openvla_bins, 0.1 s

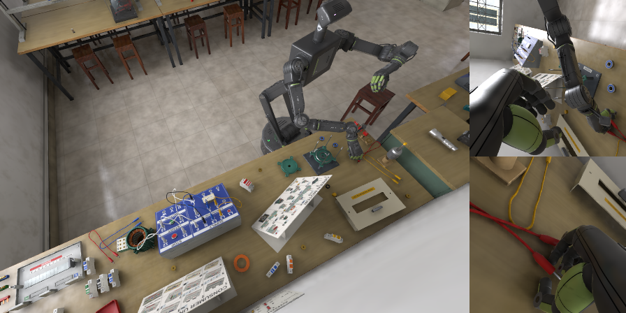R 778 -1 1410, 6 51 86, 45 75 -48, 9, tips 18 30 106, 18 64 107, 7 44 75, -10 41 66, -21 39 60. L 810 -377 1197, 6 92 40, 100 -6 0, 25, tips 15 -27 124, 21 -67 125, 4 -67 126, -13 -68 122, -27 -70 109. Base. Camera 2018, -4 -51 -86

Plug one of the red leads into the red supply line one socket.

128 128 128 128 128 128 24 128 130 128 128 126 128 128 128 128 128 128 128 128 128 128 128 128 128 128 128 128 66 128 128 128 128 128 128 128 128 128 128 128 128 128 128 128 128 128 128
